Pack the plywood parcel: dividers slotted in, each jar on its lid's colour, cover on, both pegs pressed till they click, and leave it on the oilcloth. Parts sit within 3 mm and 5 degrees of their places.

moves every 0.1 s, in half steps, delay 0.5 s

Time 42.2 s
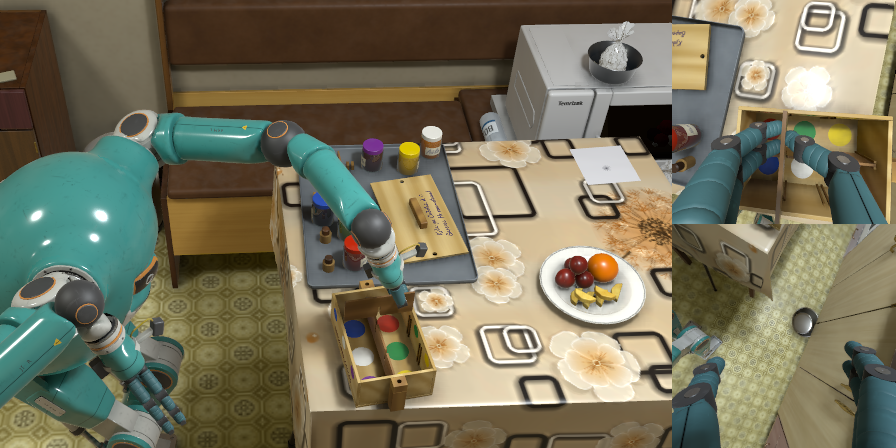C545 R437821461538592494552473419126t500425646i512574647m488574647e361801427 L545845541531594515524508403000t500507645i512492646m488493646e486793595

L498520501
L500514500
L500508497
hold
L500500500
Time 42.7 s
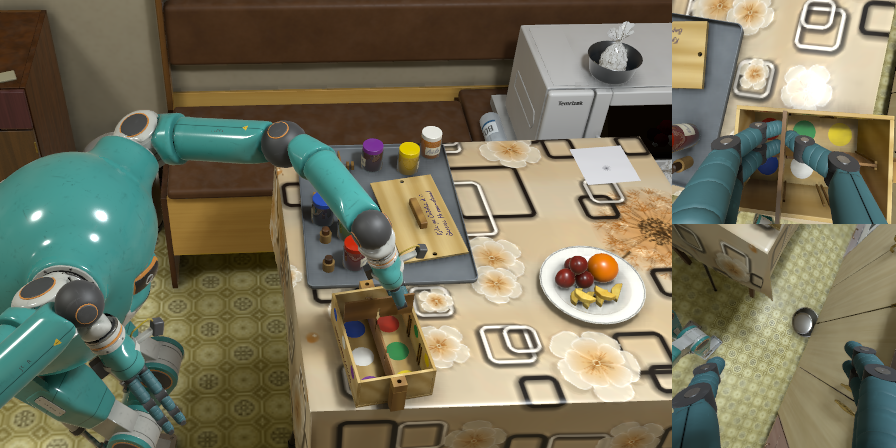C545 R437821461538592494552473419126t500425646i512574647m488574647e361801427 L545847541530594515523508403000t500507645i512492646m488493646e486795595

hold
hold
L500502500502500499500
L500504500
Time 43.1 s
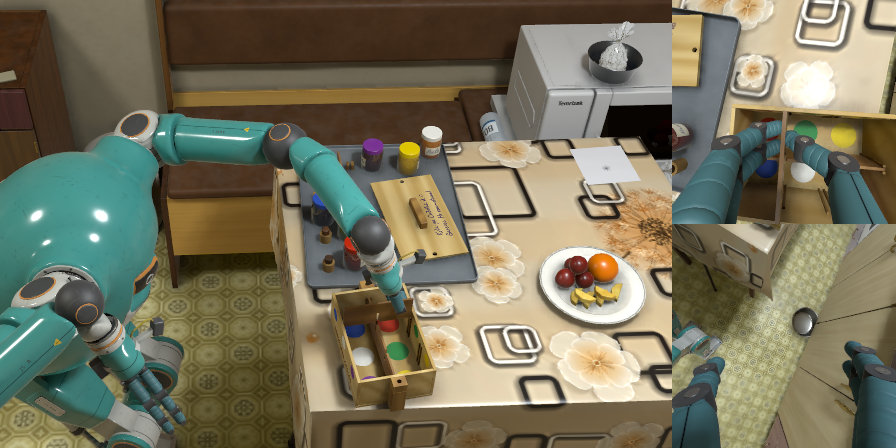C545 R437821461538592493552473419126t500425646i512574647m488574647e361801427 L545849541531594515524508403000t500507645i512492646m488493646e487796595

L500506500t500478487
L500506503
L498504501
L500502500
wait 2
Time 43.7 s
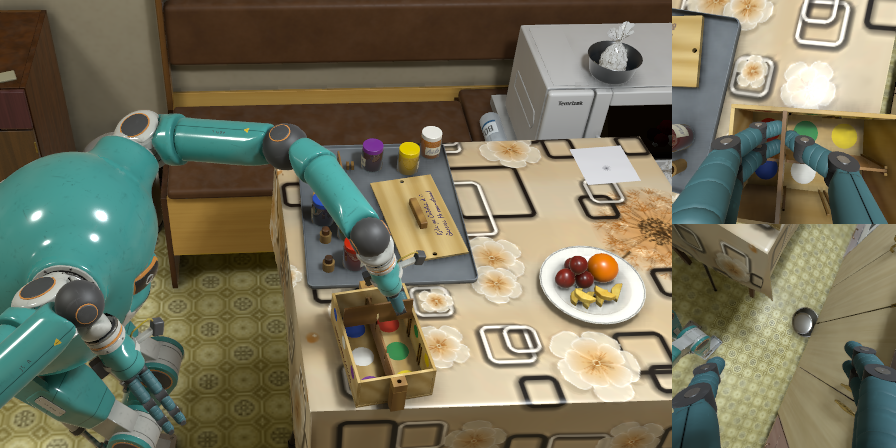C545 R437821461538592494552473419126t500425646i512574647m488574647e361801427 L545850541531594515524508403000t500507645i512493646m488493646e487796595

L500514500
L500528500
L500540500499500498500
L500542500
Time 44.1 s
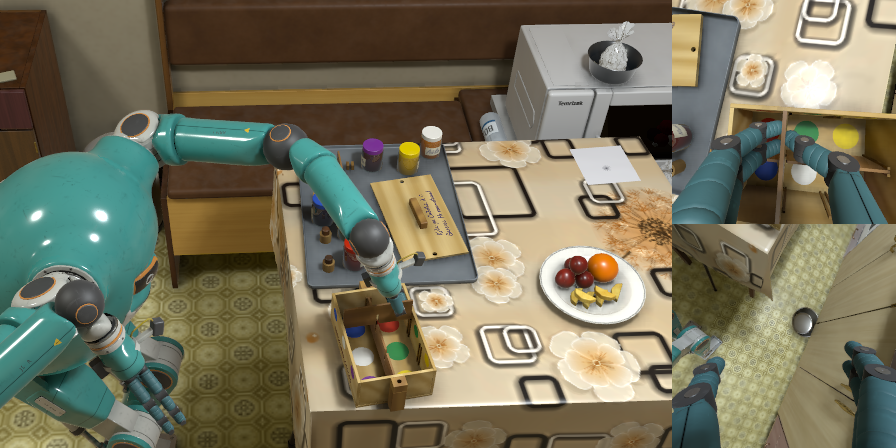C545 R437821461538592494552473419126t500425646i512574647m488574647e361801427 L545851541531594515524508403000t500507645i512493646m488493646e487796596

L500538500
L500530500
L500522500
L500516500
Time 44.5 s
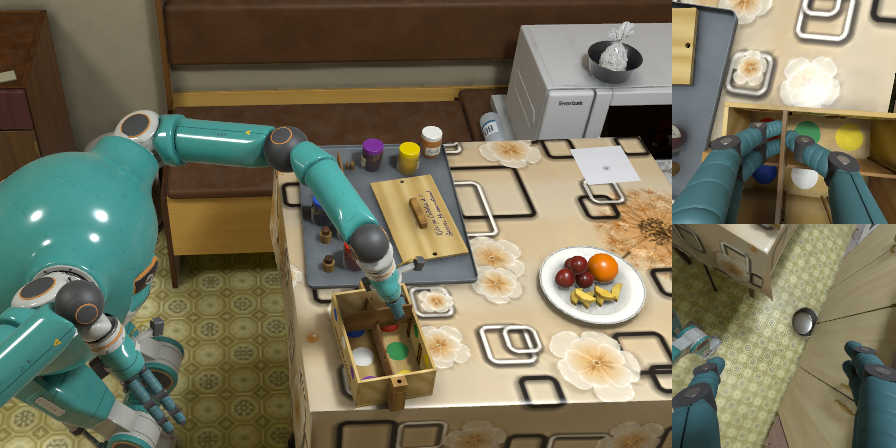C545 R437821461538592494552473419126t500425646i512574647m488574647e361801427 L545857541532594515524508403000t500507645i512493646m488493646e487799596

hold
L500502500
hold
Li500520489
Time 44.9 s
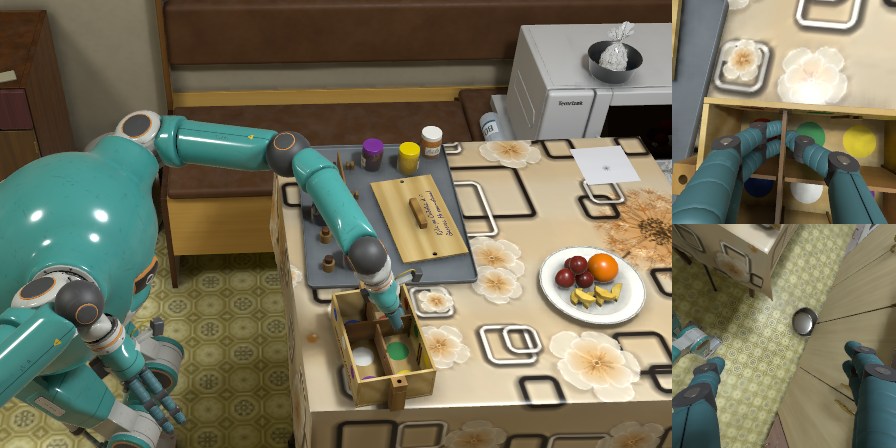C545 R437821461538592493552473419126t500425646i512574647m488574647e361801427 L545864541532594515524507403000t500507645i512493646m488493646e488802597

Lt500483491i500515492m500515493
Lt500494497i500505498m500505498
Lt500501500i500499500m500499500
Lt500502500i500498500m500498500
Lt500503500i500497500m500497500
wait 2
Lt500501500i500499500m500499500
Lt500502500i500499500m500499500
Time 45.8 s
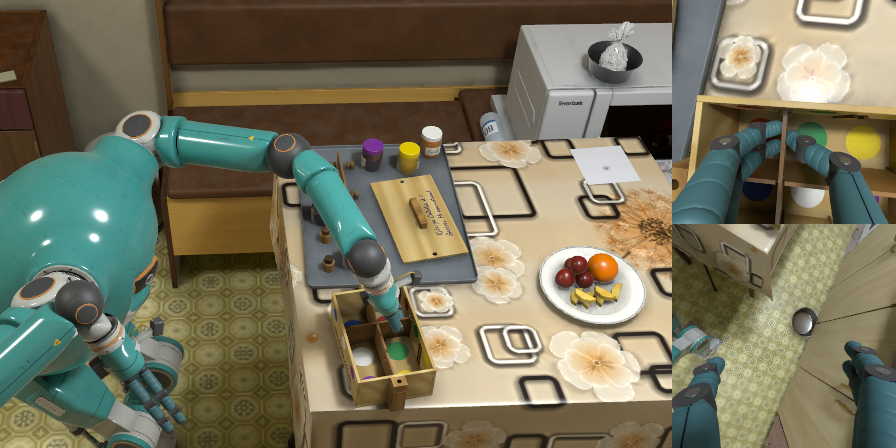C545 R437821461538592493552473419126t500425646i512574647m488574647e361801427 L545864541532594515524507403003t500511645i512490646m488490646e488803597

Lm500499500
Li500499500m500499500
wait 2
L500476500
L500450503500502500500t500502500i500498500m500498500
L497432512502512499500
L493430526500522497500
L489444550500530497500
L485464568500536497500
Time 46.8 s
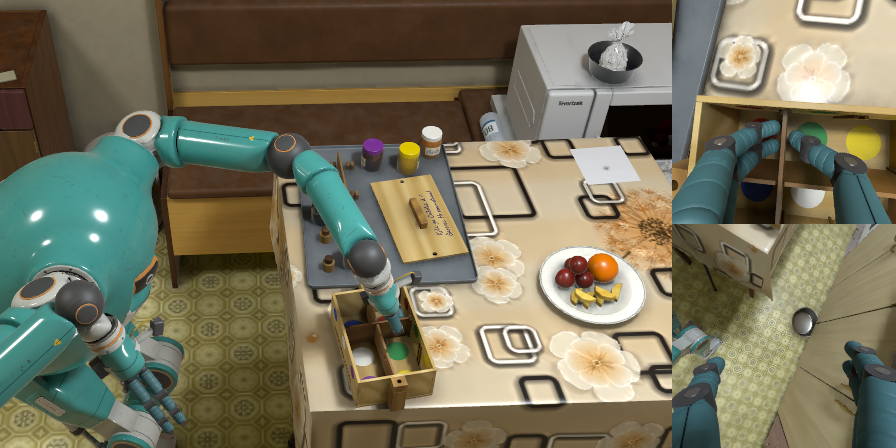C545 R437821461538592493552473419126t500425646i512574647m488574647e361801427 L545864541532594515524508403009t500514645i512488646m488488646e488802597

L479484583499538498500
L475494594498538497500e488482632
L476500598499538496500e476490634
L476500598500538497500
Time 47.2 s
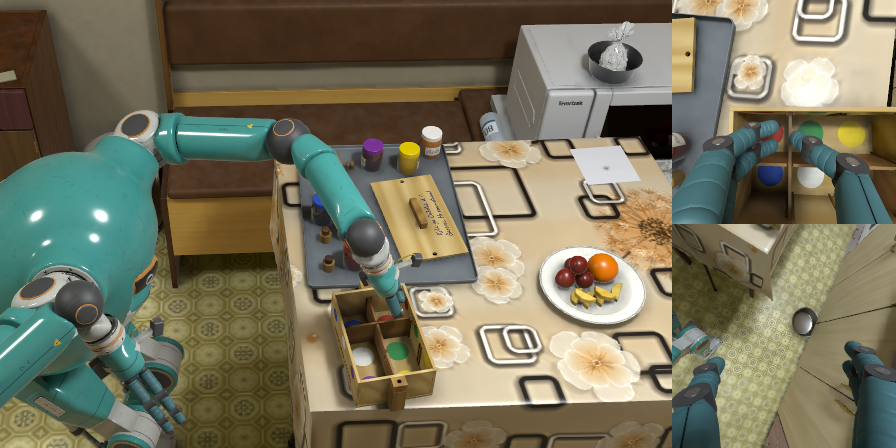C545 R437821461538592494552473419126t500425646i512574647m488574647e361801427 L544849545535593511512507401012t500515645i512486646m488486646e489793608

L476502598499538498500
L474502600499538498500
L475500601499538498500
L477500600498538497500
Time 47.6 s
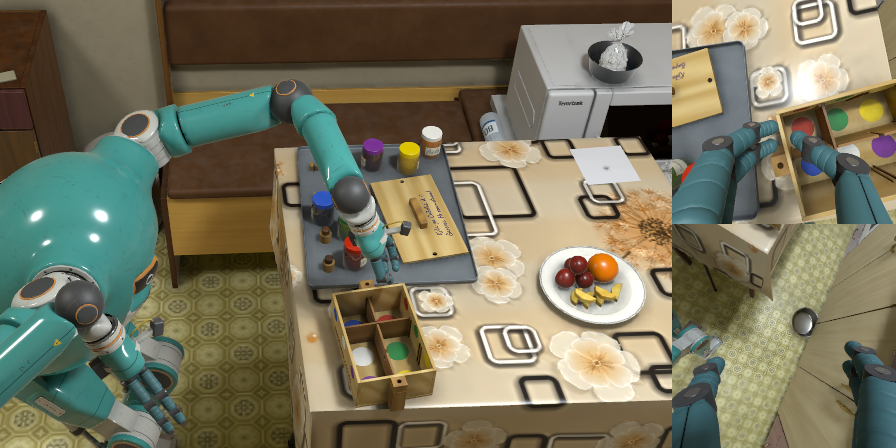C545 R437821461538592494552473419126t500425646i512574647m488574647e361802427 L539846567540592498480507402013t500516645i512486646m488486646e486789637

L479500599498538497500
L479500599496538498500e416504584
L477500600496538498500
L477500600499540498500
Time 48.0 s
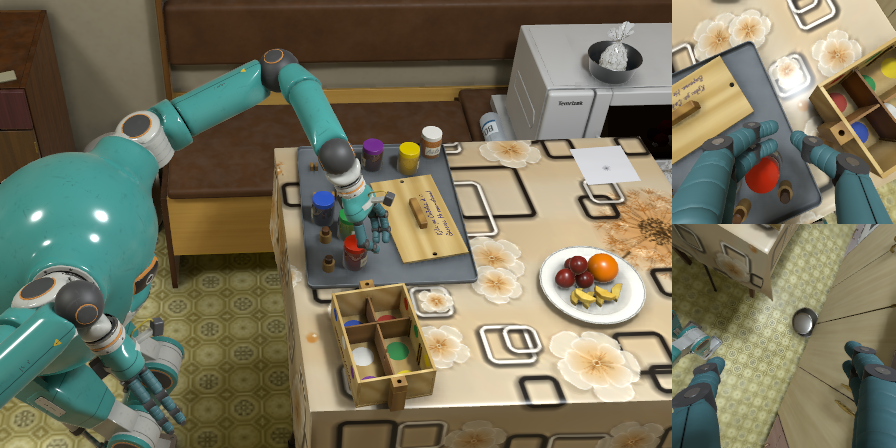C545 R437821461538592494552473419126t500425646i512574647m488574647e361802427 L534846586540591487456507411013t500516645i512486646m488486646e475792663

L477502600499540498500
L479502599496538498500
L479500596496538498500
L479502593497540500500
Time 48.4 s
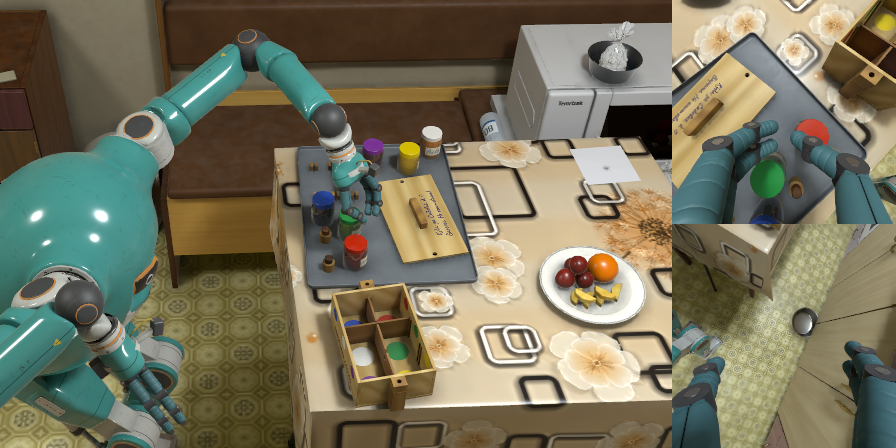C545 R437821461538592494552473419126t500425646i512574647m488574647e361802427 L529846610536589472430506429013t500516645i512486646m488486646e457793682

L482508583497540500500
L485518571497538500500
L490536549499532498500
L494550525499526498500
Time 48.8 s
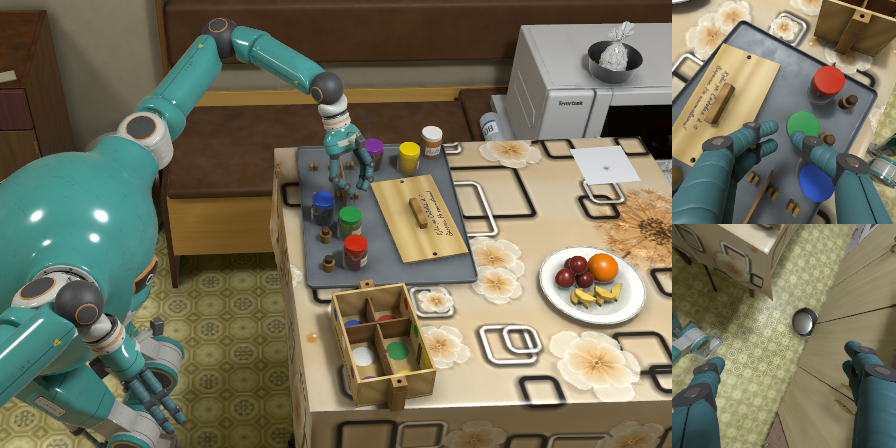C545 R437821461538592494552473419126t500425646i512574647m488574647e361802427 L523846632528588461413506452013t500516645i512486646m488486646e442794691

L499548508500516500500
L501534502500506500500
L500516500
hold
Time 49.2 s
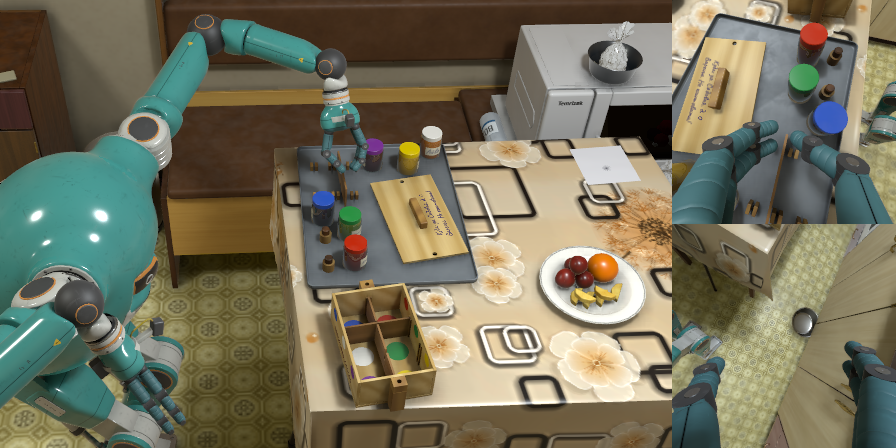C545 R437821461538592494552473419126t500425646i512574647m488574647e361801427 L520849647518587453404506474013t500516645i512486646m488486646e438795693

hold
L500510500
L499520498
L499524498
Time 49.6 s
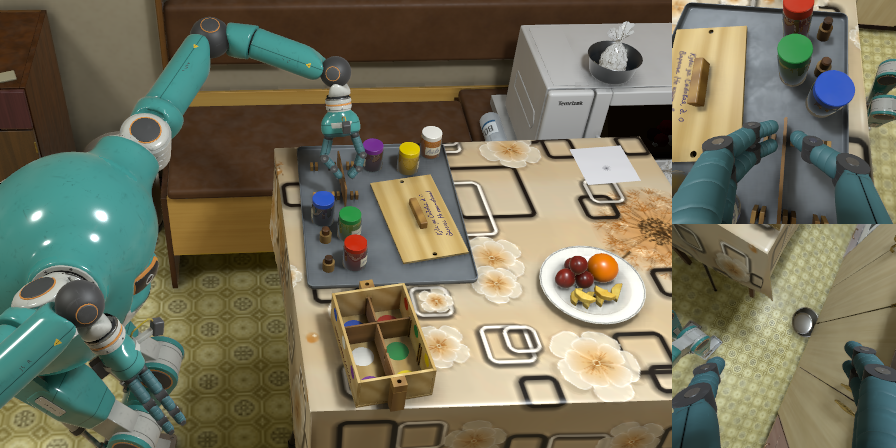C545 R437821461538592493552473419126t500425646i512574647m488574647e361801427 L520858649513586451401506484013t500516645i512486646m488486646e440796693

L502522499
L500520500
L500518500
L500512500
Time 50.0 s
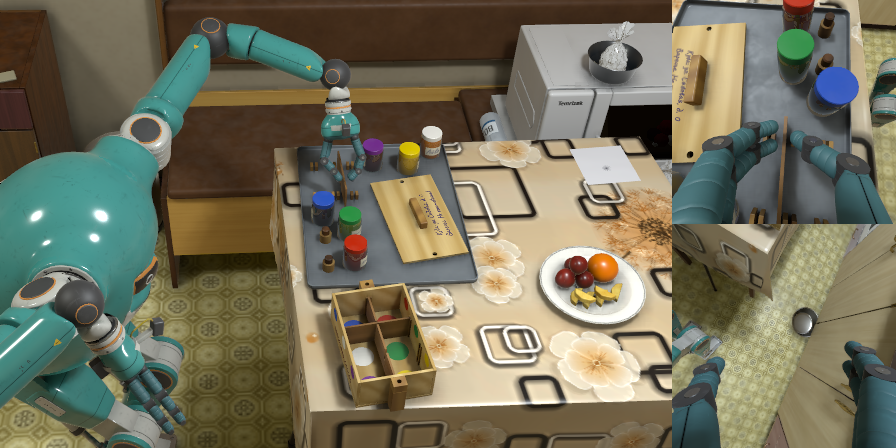C545 R437821461538592493552473419126t500425646i512574647m488574647e361801427 L519861648513586451401506484013t500516645i512486646m488486646e440797693

hold
hold
Lt500497500i500503500m500504500
Lt500496500i500504500
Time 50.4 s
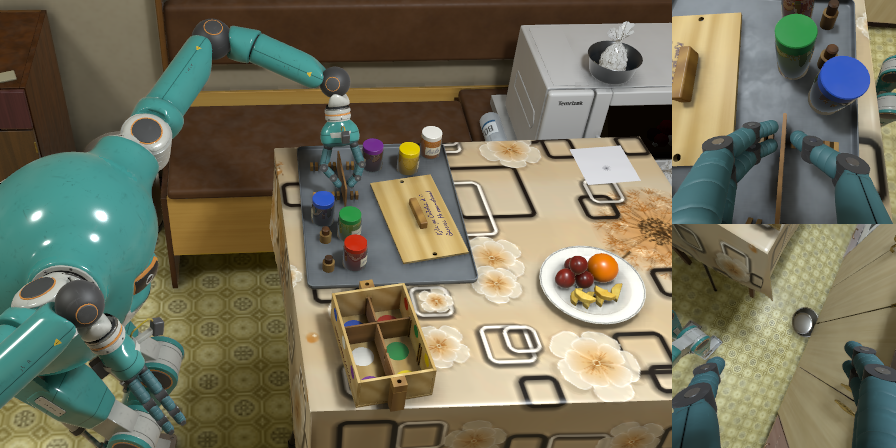C545 R437821461538592493552473419126t500425646i512574647m488574647e361801427 L520865648513586451401506484013t500516645i512486646m488486646e441797692

Lm500504500
Lt500496500i500504500m500505500
Lt500496500i500504500
Lt500496500i500504500m500505500
Lt500501500i500504500m500499500
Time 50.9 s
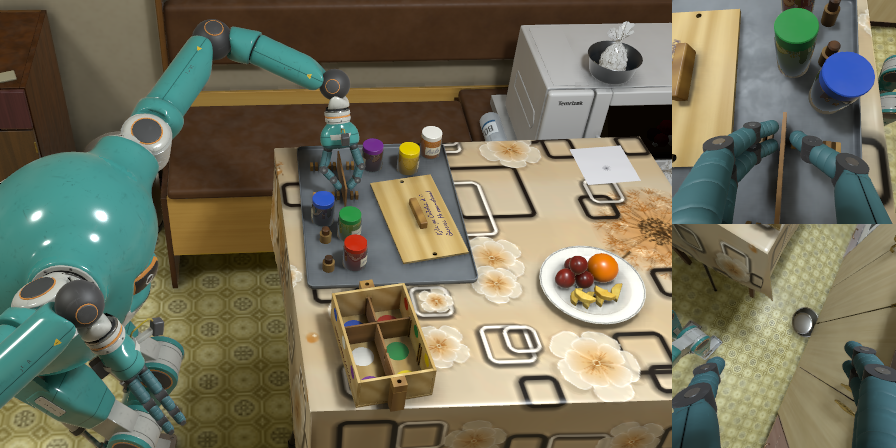C545 R437821461538592493552473419126t500425646i512574647m488574647e361801427 L520865648513586451401506484007t500513645i512488646m488489646e441797692

Lt500492496i500506497m500507497
Lt500482491i500513494m500514493
Lt500475485i500517490m500520489
L500498500t500476486i500517491m500519490
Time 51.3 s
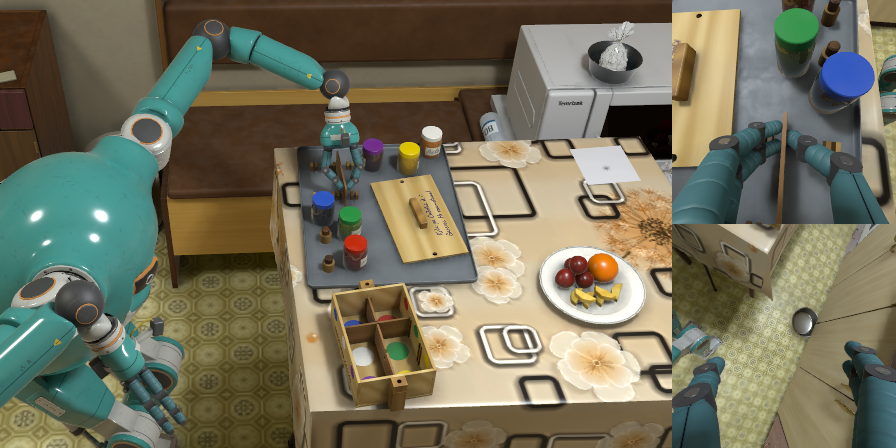C545 R437821461538592493552473419126t500425646i512574647m488574647e361801427 L520865648513586451401506484001t500510646i512492647m488492647e441797692

L500484500i500518491m500520490
L500470500
L500470500
L500476500
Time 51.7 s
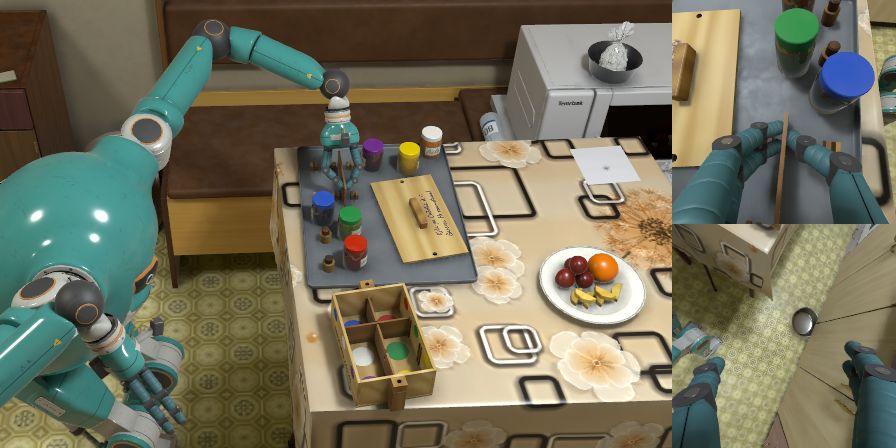C545 R437821461538592493552473419126t500425646i512574647m488574647e361801427 L520865648513586452401506484000t500508644i512493646m488493646e441797692

hold
L500496500
hold
hold
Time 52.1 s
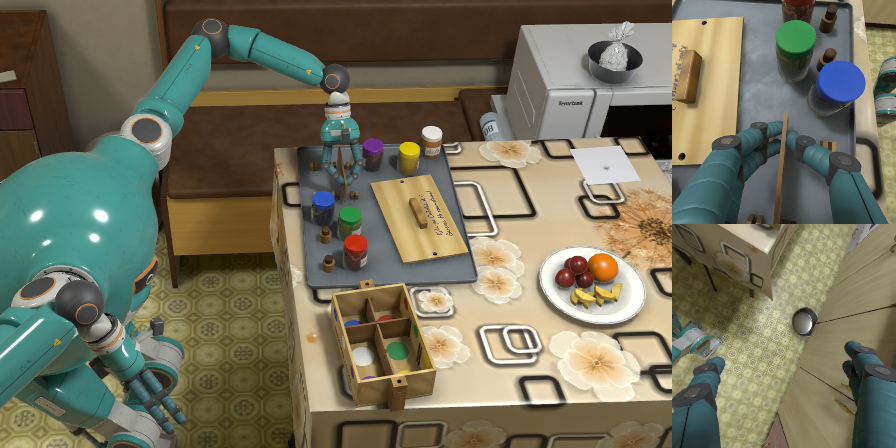C545 R437821461538592493552473419126t500425646i512574647m488574647e361801427 L519860648513586452402506484000t500508644i512493646m488493646e440797693

R500496500 L500496500
R500484500e511496494 L502482499e500486500
R498468501e515488490 L503464500e498472501
R497456500499500498500e520478489 L500454500e496466501
R499448498e521472491 L500450500500500500500e494466502
R500450500e518468494 L500450500500500497500e495466504
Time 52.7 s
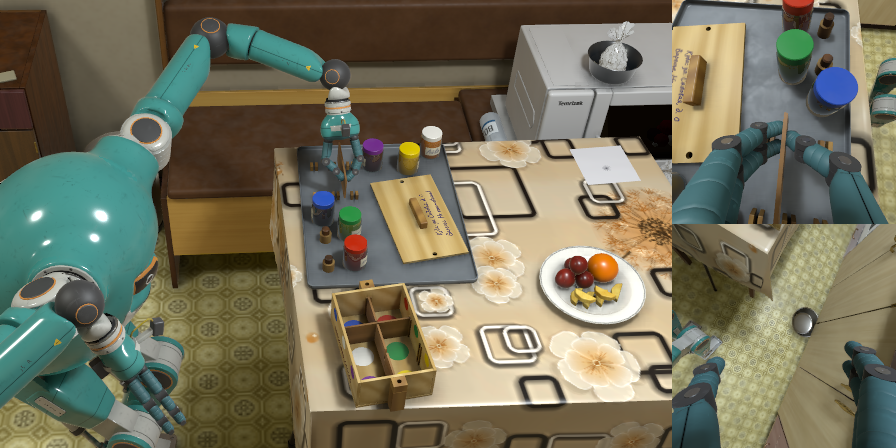C545 R437821461538592493552473419126t500425646i512574647m488574647e361801427 L519859648513586451401506484000t500508644i512493646m488493646e439796693

R500458500e510466497 L500456500e497468502
R500462500500500500500e508468497 L500462500e498472501
R500462500e509470495 L500462500e501474502
R500460500e508466497 L500462500e500472500
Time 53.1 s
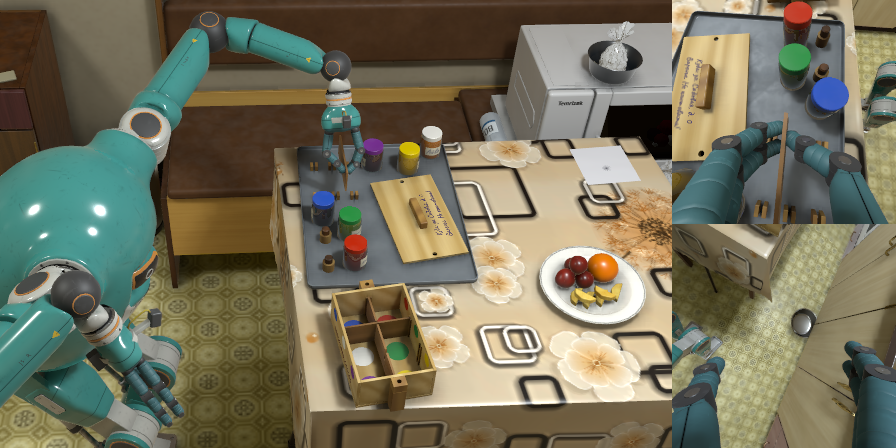C545 R437811461539592493552472419126t500425646i512574647m488574647e365797425 L520849648514586451402507484000t500508644i512493646m488493646e439790693

R500466500e506468498 L500468500e501476502
R500472500e503470498 L500474500e503482500
R503482500e503476498 L500484500500500503500e503492500
R503498500500500503500e508492497 L500500500e506506501
